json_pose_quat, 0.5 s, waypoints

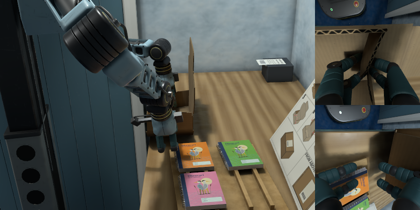R 330 -186 51, 21 42 -88, 14 88 45, 37, tips 19 -26 111, 19 27 111, -19 26 110, -19 -26 111. L 383 148 21, 13 4 -99, 19 98 6, 0, tips 18 -3 123, 19 -17 130, -19 -5 131, -19 9 132. Base. Camera 189 -1175 610, 10 91 -40, 99 -13 -5
{"right": {"position": [0.330, -0.186, 0.051], "rotation": [0.086, 0.090, 0.966, 0.226], "gripper": 0.037, "thumb": [0.019, -0.026, 0.111], "index": [0.019, 0.027, 0.111], "middle": [-0.019, 0.026, 0.110], "ring": [-0.019, -0.026, 0.111]}, "left": {"position": [0.383, 0.148, 0.021], "rotation": [0.064, 0.097, 0.993, 0.025], "gripper": 0.000, "thumb": [0.018, -0.003, 0.123], "index": [0.019, -0.017, 0.130], "middle": [-0.019, -0.005, 0.131], "ring": [-0.019, 0.009, 0.132]}, "base": [0.000, 0.000, 0.000]}

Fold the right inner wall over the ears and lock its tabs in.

{"right": {"position": [0.339, -0.117, 0.061], "rotation": [0.065, 0.088, 0.933, 0.342], "gripper": 0.036, "thumb": [0.019, -0.027, 0.111], "index": [0.019, 0.026, 0.110], "middle": [-0.019, 0.026, 0.111], "ring": [-0.019, -0.026, 0.112]}, "left": {"position": [0.383, 0.148, 0.012], "rotation": [0.072, 0.094, 0.993, 0.030], "thumb": [0.019, -0.016, 0.113], "index": [0.019, -0.012, 0.131], "middle": [-0.019, 0.008, 0.124], "ring": [-0.019, -0.009, 0.124]}}
